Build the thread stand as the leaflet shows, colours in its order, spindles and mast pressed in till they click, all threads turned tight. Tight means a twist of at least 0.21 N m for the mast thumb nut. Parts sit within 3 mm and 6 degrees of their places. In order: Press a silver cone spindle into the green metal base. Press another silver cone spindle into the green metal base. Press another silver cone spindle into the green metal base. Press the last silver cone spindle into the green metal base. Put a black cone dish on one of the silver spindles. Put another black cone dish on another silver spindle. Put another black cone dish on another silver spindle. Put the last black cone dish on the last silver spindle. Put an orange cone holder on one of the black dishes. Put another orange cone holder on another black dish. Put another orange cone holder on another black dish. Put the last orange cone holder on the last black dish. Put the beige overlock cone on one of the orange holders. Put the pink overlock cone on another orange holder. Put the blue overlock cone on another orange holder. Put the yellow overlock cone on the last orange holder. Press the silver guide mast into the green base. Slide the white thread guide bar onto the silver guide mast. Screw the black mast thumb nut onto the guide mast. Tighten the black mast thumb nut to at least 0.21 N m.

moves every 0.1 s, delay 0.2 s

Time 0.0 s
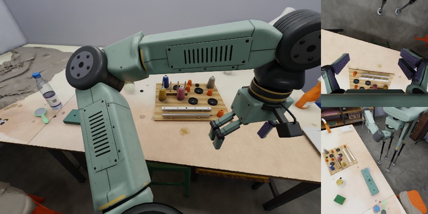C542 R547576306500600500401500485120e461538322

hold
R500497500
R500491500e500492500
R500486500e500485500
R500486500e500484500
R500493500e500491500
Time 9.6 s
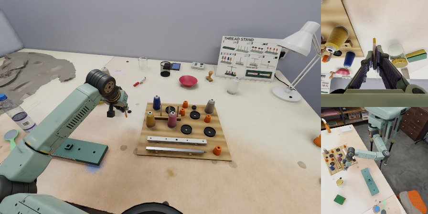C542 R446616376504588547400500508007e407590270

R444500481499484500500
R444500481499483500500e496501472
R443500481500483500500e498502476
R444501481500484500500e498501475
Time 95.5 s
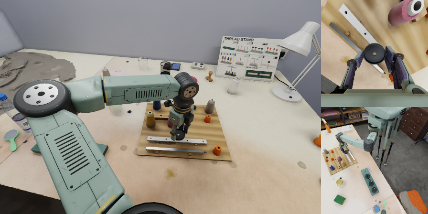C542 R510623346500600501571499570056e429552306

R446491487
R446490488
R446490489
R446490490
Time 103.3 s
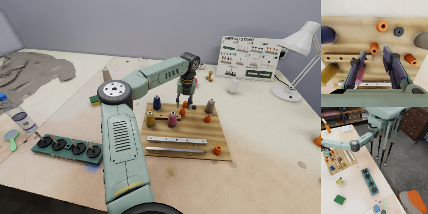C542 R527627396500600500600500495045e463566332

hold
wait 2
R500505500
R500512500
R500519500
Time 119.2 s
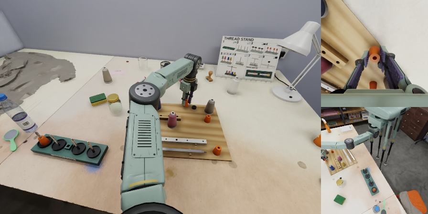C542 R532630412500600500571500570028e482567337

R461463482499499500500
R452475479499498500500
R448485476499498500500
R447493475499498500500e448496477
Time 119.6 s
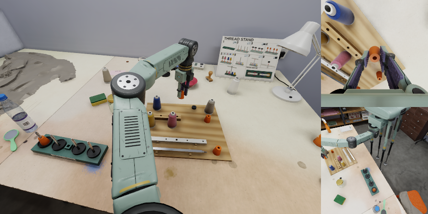C542 R520613407500600501570500572028e465558331

R445496475499498500500
R445498475499498500500
R445498475499498500500
R444498474499497500500
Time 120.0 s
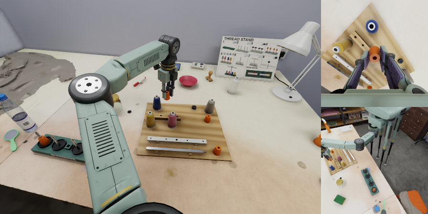C542 R498610396500600501568499574028e445556320

R444498474
R444498475499498500500
R446498476499498500500
R445498475499497500500
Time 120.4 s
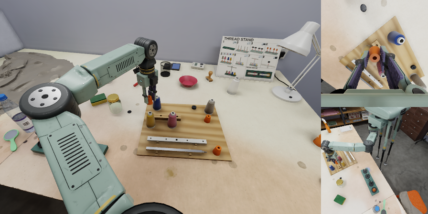C542 R476609386500600501565499576028e428555306

R446498475
R446498475500498500500e476504464
R447498475499498500500
R445498475499497500500
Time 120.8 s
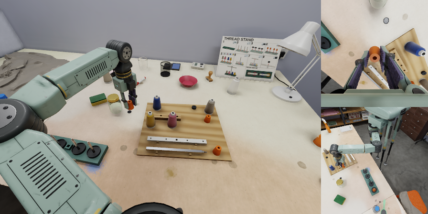C542 R454608376500600501563499578028e417555291

R445497475
R446498475500498501500
R445498475500498501500
R446498476500498500500
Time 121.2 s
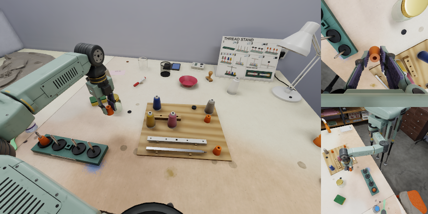C542 R431607365501600500561500580028e410556276

R446498475500498500500
R445498475500498501500
R447498476500498501500
R446499475499497501500
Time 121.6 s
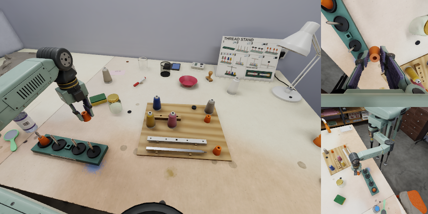C542 R409606355501600501558499581028e407557264

R447501475
R454504479500498500500
R463508483
R478512490
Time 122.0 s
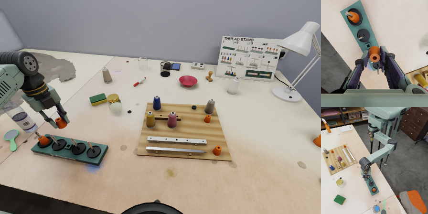C542 R388606345500600500556500583028e406558257

R491513496
R498508500
hold
hold
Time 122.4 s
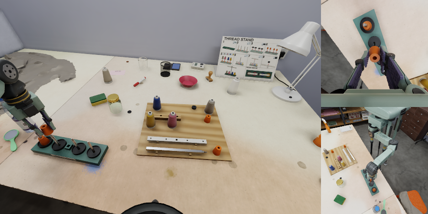C542 R380610341500600500555500584028e405560255

hold
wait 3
R500505500
R500510500
R500513500
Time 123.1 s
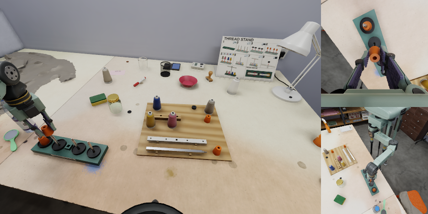C542 R380611341500600500555500584028e405560255

R500514500
R500519500500500501500
R500527500e497517499
R500534500
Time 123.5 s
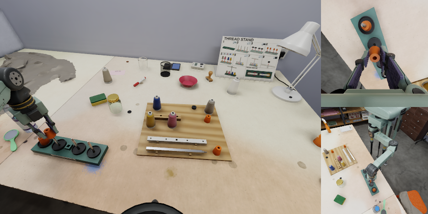C542 R380617341500600500555500583028e405563255

R500536500
R500530500
R500519500
R500509500
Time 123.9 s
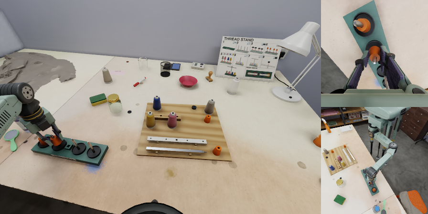C542 R380631341499600500555500584028e404571254

hold
hold
R500501500500500500518
hold
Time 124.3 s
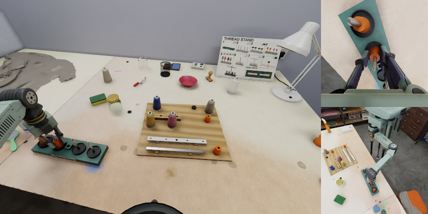C542 R380633341499600500555500584028e404572254

hold
hold
hold
hold
